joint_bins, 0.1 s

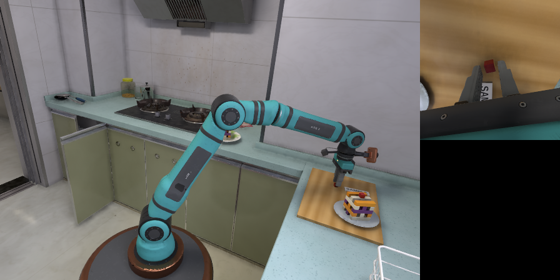R joints 59 24 81 0 75 13, 486 -709 420, 0 0 -100, 95 31 0, 26. Base. Camera -697 -561 1030, 85 36 -39, 41 -91 6

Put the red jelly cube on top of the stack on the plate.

128 128 128 128 128 128 61 128 128 128
